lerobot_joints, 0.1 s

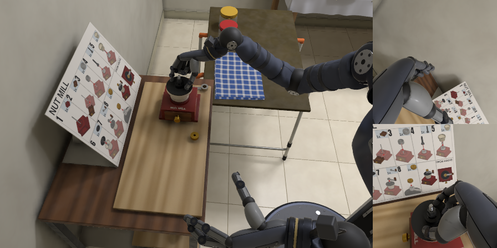R joints 14 36 17 107 39 -77 49, 573 -423 152, 40 46 -79, 76 -64 1, 30, tips 16 15 124, 15 77 126, 6 43 70, -10 40 62, -22 40 56. L joints 34 20 -15 137 23 -84 119, 534 100 362, 54 -84 -9, -79 -54 29, 96, tips 15 12 123, 21 -106 124, 4 -106 125, -13 -107 122, -28 -104 102. Torso joints 709. Base. Camera 598 330 900, -4 -60 -80, -100 7 -1
{"right_j1.pos": 14.4, "right_j2.pos": 35.9, "right_j3.pos": 17.0, "right_j4.pos": 106.6, "right_j5.pos": 38.8, "right_j6.pos": -76.5, "right_j7.pos": 49.2, "right_grip.pos": 31, "right_thumb_x.pos": 15.6, "right_thumb_y.pos": 15.3, "right_thumb_z.pos": 124.5, "right_index_x.pos": 15.0, "right_index_y.pos": 77.5, "right_index_z.pos": 125.7, "right_middle_x.pos": 6.4, "right_middle_y.pos": 43.3, "right_middle_z.pos": 70.0, "right_ring_x.pos": -9.9, "right_ring_y.pos": 40.4, "right_ring_z.pos": 61.8, "right_little_x.pos": -21.5, "right_little_y.pos": 40.0, "right_little_z.pos": 56.3, "left_j1.pos": 34.5, "left_j2.pos": 20.1, "left_j3.pos": -14.9, "left_j4.pos": 136.6, "left_j5.pos": 23.2, "left_j6.pos": -83.9, "left_j7.pos": 119.2, "left_grip.pos": 100, "left_thumb_x.pos": 15.0, "left_thumb_y.pos": 12.0, "left_thumb_z.pos": 123.1, "left_index_x.pos": 21.1, "left_index_y.pos": -105.7, "left_index_z.pos": 124.2, "left_middle_x.pos": 4.0, "left_middle_y.pos": -106.2, "left_middle_z.pos": 125.3, "left_ring_x.pos": -12.6, "left_ring_y.pos": -106.9, "left_ring_z.pos": 121.5, "left_little_x.pos": -28.2, "left_little_y.pos": -104.4, "left_little_z.pos": 102.2, "t1.pos": 709.5, "forward.pos": 0.0, "left.pos": 0.0, "turn_left.pos": 0.0}

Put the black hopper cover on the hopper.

{"right_j1.pos": 14.9, "right_j2.pos": 36.6, "right_j3.pos": 17.6, "right_j4.pos": 107.1, "right_j5.pos": 39.6, "right_j6.pos": -77.7, "right_j7.pos": 49.3, "right_grip.pos": 37, "right_thumb_x.pos": 14.6, "right_thumb_y.pos": 10.1, "right_thumb_z.pos": 124.5, "right_index_x.pos": 15.0, "right_index_y.pos": 78.8, "right_index_z.pos": 125.6, "right_middle_x.pos": 6.4, "right_middle_y.pos": 43.3, "right_middle_z.pos": 74.0, "right_ring_x.pos": -9.9, "right_ring_y.pos": 39.4, "right_ring_z.pos": 64.8, "right_little_x.pos": -21.5, "right_little_y.pos": 39.0, "right_little_z.pos": 59.3, "left_j1.pos": 34.5, "left_j2.pos": 20.1, "left_j3.pos": -14.9, "left_j4.pos": 136.7, "left_j5.pos": 23.2, "left_j6.pos": -84.0, "left_j7.pos": 119.2, "left_grip.pos": 100, "left_thumb_x.pos": 15.0, "left_thumb_y.pos": 12.0, "left_thumb_z.pos": 123.1, "left_index_x.pos": 21.1, "left_index_y.pos": -105.6, "left_index_z.pos": 124.2, "left_middle_x.pos": 4.0, "left_middle_y.pos": -106.2, "left_middle_z.pos": 125.3, "left_ring_x.pos": -12.6, "left_ring_y.pos": -106.9, "left_ring_z.pos": 121.5, "left_little_x.pos": -28.2, "left_little_y.pos": -104.4, "left_little_z.pos": 102.2, "t1.pos": 709.5, "forward.pos": 0.0, "left.pos": 0.0, "turn_left.pos": 0.0}
